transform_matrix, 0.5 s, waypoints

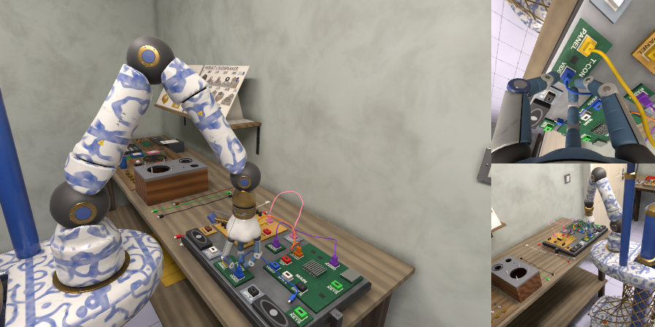R 391 -140 90, 0 2 -100, 100 5 0, 20, tips 0 -32 147, 10 6 147, -10 6 147. Base. Camera 17 -637 588, 57 75 -33, 80 -60 2
matrix: -0.048 0.999 0.002 0.391 0.999 0.048 0.022 -0.140 0.022 0.003 -1.000 0.090; gripper: 0.020; thumb: 0.000 -0.032 0.147; index: 0.010 0.006 0.147; middle: -0.010 0.006 0.147
base: 0.000 0.000 0.000

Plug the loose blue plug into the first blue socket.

matrix: 0.696 0.717 0.016 0.388 0.717 -0.697 0.014 -0.148 0.021 0.002 -1.000 0.090
